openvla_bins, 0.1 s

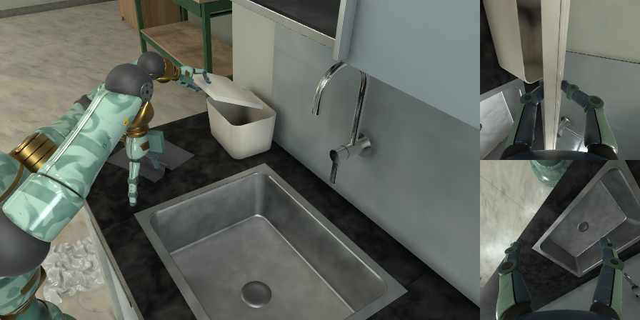R -158 35 698, 0 80 60, 22 -58 78, 83, tips 0 -50 96, 0 49 97. L -87 -204 1113, 73 12 67, 42 -85 -30, 0, tips 0 4 95, 0 -4 96. Camera 912, 0 -80 -60

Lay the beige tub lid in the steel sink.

128 128 128 128 128 128 255 128 128 128 128 128 128 125 138 118 126 122 124 0 128 128 128 128 128 128
